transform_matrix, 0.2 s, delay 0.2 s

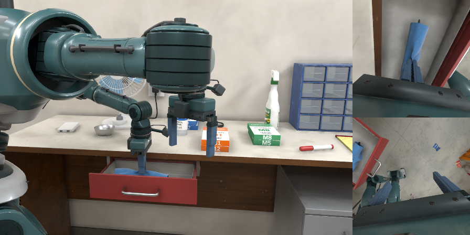R 299 -357 238, 0 0 -100, 0 -100 0, 110. L 392 -59 63, 4 2 -100, -81 -59 -4, 3. Base. Camera -247 -827 469, 71 67 -22, 69 -72 1
right matrix: 1.000 0.000 0.001 0.299 0.000 -1.000 -0.001 -0.357 0.001 0.001 -1.000 0.238; gripper: 0.110
left matrix: 0.590 -0.806 0.036 0.392 -0.807 -0.590 0.023 -0.059 0.002 -0.042 -0.999 0.063; gripper: 0.003
base: 0.000 0.000 0.000

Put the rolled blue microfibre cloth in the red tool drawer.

right matrix: 1.000 0.000 0.000 0.298 0.000 -1.000 -0.001 -0.357 0.000 0.001 -1.000 0.238
left matrix: 0.591 -0.807 0.023 0.379 -0.807 -0.590 0.019 -0.069 -0.002 -0.030 -1.000 0.045; gripper: 0.004
